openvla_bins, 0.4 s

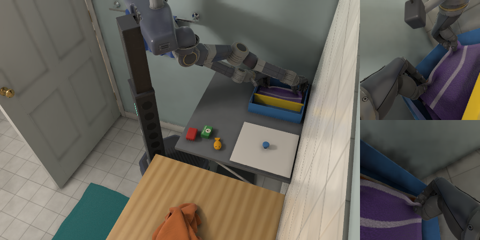R 683 -174 1765, 33 64 69, 59 -71 38, 3, tips 15 27 124, 20 45 124, 4 46 125, -12 47 122, -28 49 109. L 527 -218 1820, 53 49 70, -73 68 7, 3, tips 17 -29 124, 21 -46 124, 5 -47 125, -13 -47 122, -28 -49 110. Base. Camera 1275, -7 -68 -73

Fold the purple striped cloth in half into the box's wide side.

128 127 128 128 128 128 0 128 128 128 128 128 128 128 128 128 128 128 128 128 128 128 128 128 128 128 128 128 0 128 128 128 128 128 128 128 128 128 128 128 128 128 128 128 128 128 128
